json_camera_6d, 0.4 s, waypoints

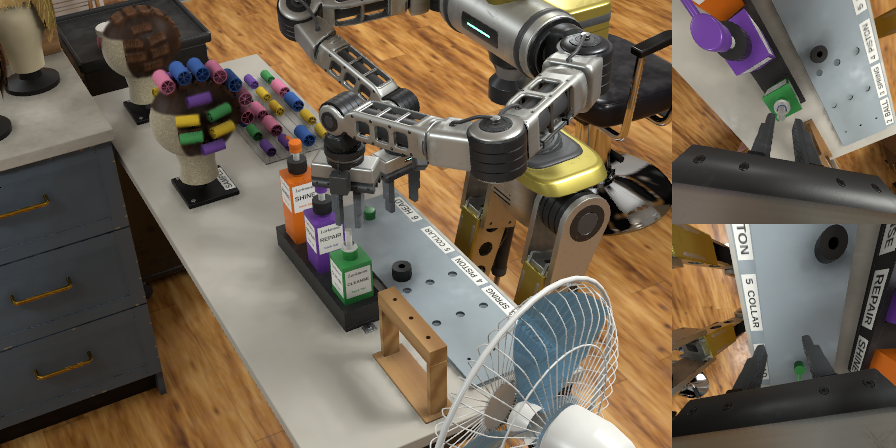R 132 -48 2001, 6 82 57, -80 38 -46, 50. L 23 -10 1756, 6 82 57, 95 13 -29, 25. Base. Camera 1979, -7 -82 -57
{"right": {"position": [0.132, -0.048, 2.001], "rotation": [0.590, 0.428, -0.684, -0.805, 0.378, -0.457], "gripper": 0.050}, "left": {"position": [0.023, -0.010, 1.756], "rotation": [0.317, -0.555, 0.769, 0.946, 0.132, -0.295], "gripper": 0.025}, "base": [0.000, 0.000, 0.000]}

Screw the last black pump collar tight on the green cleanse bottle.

{"right": {"position": [0.127, -0.001, 1.948], "rotation": [0.967, 0.090, -0.237, -0.246, 0.563, -0.789], "gripper": 0.050}, "left": {"position": [0.098, 0.030, 1.730], "rotation": [0.032, -0.568, 0.823, 0.997, -0.039, -0.066], "gripper": 0.035}, "base": [0.000, 0.000, 0.000]}
